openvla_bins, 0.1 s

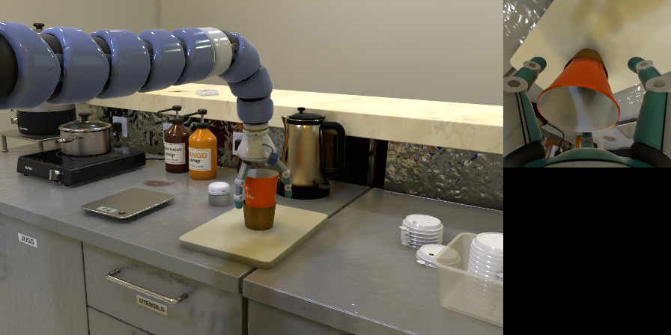R 15 60 1184, 3 93 36, -99 -1 12, 129, tips 0 -73 147, 63 37 147, -63 36 147. Camera 463, 1 -97 -25

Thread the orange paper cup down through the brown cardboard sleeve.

128 122 127 128 128 128 233 128 128 128 128 128 128 128 128 128
